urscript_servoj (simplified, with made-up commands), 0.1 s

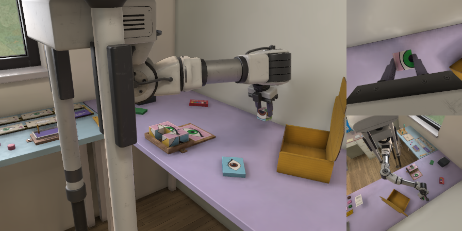R joints 29 93 -103 78 79 -65 52, 911 93 67, 35 1 -94, 2 -100 0, 43. Torso joints 617. Base. Camera -103 -607 521, 56 74 -38, 80 -60 1
servoj([0.5149, 1.6170, -1.7896, 1.3640, 1.3821, -1.1309, 0.9051])
rq_move(155)
set_torso([0.617])
set_base([0.000, 0.000, 0.0000])

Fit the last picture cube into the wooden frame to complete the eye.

servoj([0.6587, 1.6306, -1.7689, 1.5595, 1.4250, -1.0778, 0.6353])
rq_move(162)
set_torso([0.615])
set_base([0.000, 0.000, -0.0001])
